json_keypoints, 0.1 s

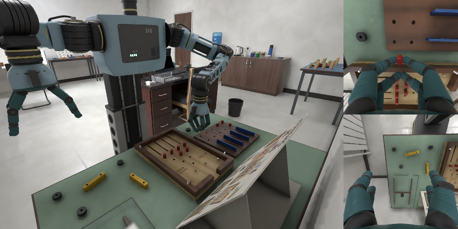R 290 -410 1079, 0 0 -100, 0 100 0, 112, tips 19 -66 131, 19 66 131, -19 66 131, -19 -66 131. L 348 126 865, 0 0 -100, 100 2 0, 8, tips 18 10 130, 19 -14 131, -19 -5 128, -19 6 128. Base. Camera 786 -434 1256, -68 61 -41, 67 74 -2
{"right": {"points": [290.6, -409.4, 1198.8, 290.3, -475.5, 1078.9, 290.3, -343.8, 1078.6], "thumb": [18.6, -65.9, 131.1], "index": [18.6, 65.7, 131.2], "middle": [-18.6, 65.7, 131.2], "ring": [-18.6, -65.7, 131.2]}, "left": {"points": [347.8, 125.6, 985.3, 361.6, 126.4, 865.3, 333.8, 125.9, 865.3], "thumb": [18.3, 9.9, 130.4], "index": [18.6, -14.1, 130.7], "middle": [-18.6, -4.9, 128.2], "ring": [-18.6, 5.8, 128.0]}, "base": [0.0, 0.0, 0.000]}

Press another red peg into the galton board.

{"right": {"points": [289.9, -409.7, 1198.8, 289.7, -475.7, 1079.0, 289.8, -344.0, 1078.7]}, "left": {"points": [357.9, 36.8, 986.9, 368.3, 36.7, 866.9, 348.3, 36.3, 866.8], "thumb": [18.3, -3.1, 124.4], "index": [18.6, 7.9, 120.7], "middle": [-18.6, 8.2, 121.2], "ring": [-18.6, -7.2, 121.0]}, "base": [-0.2, 0.0, 0.000]}
